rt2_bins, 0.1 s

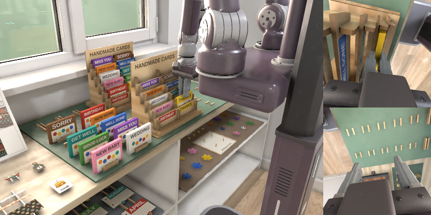R 411 -244 1020, 0 0 -100, 100 1 0, 70. L 312 -2 875, 1 3 -100, -100 -1 -1, 11. Base. Camera -298 857 1289, 59 -69 -42, -76 -65 1

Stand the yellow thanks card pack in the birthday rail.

0 128 128 128 128 128 128 65 128 128 128 128 128 128 185 128 128 128
